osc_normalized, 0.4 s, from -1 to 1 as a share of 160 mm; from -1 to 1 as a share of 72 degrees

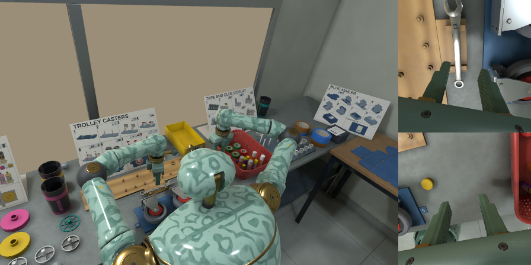R 468 -325 176, 1 0 -100, -1 -100 0, 40. L 515 -15 101, -1 0 -100, -96 28 1, 40. Base. Camera -184 315 926, 64 -50 -58, -55 -83 10

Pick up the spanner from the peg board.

[0.000, 0.000, 0.000, 0.000, 0.000, 0.000, 0.28, 0.084, -0.045, -0.119, 0.007, 0.000, 0.179, 0.27, 0.000, 0.000, 0.000]
